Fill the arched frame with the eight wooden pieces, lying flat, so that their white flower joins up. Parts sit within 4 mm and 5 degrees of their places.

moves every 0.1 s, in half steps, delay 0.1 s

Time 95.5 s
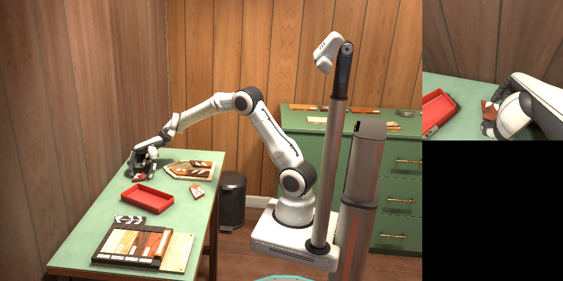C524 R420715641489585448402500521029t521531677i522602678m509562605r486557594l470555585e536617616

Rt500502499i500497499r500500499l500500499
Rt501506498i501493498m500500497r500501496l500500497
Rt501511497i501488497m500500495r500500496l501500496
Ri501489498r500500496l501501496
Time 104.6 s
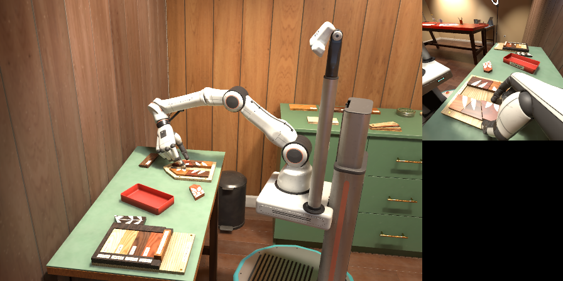C524 R469712673554584500487509401035t521528677i521605678m509563594r485560583l469557575e528632670

R500498503m500500508r500500505
R496498508m500500506r500500503l501500502
R495500511r500500503l501500502
R500500510l501500502
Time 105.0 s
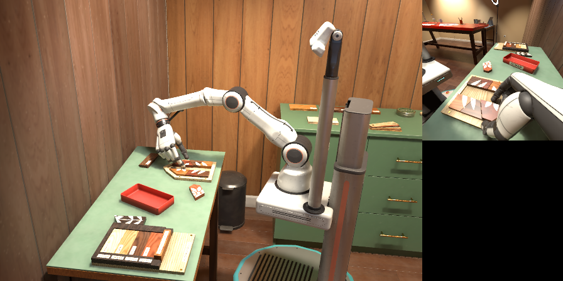C524 R468712674554584500487509401036t521527677i521606678m509562605r486558591l469556581e527633671

R504498509r500500502l500500503
R503498508
R504498505
Rl501499501
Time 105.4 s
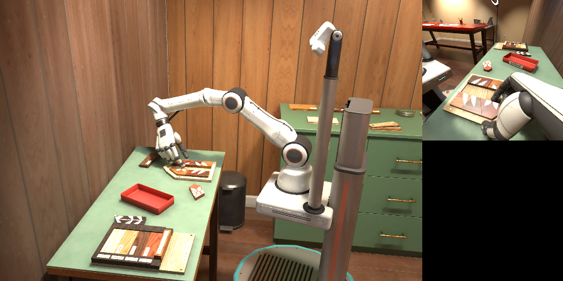C524 R468712676554584500487509401036t521527677i521607678m509562605r486558594l469556584e527634671

R503498498
R501498492
R500498490
hold
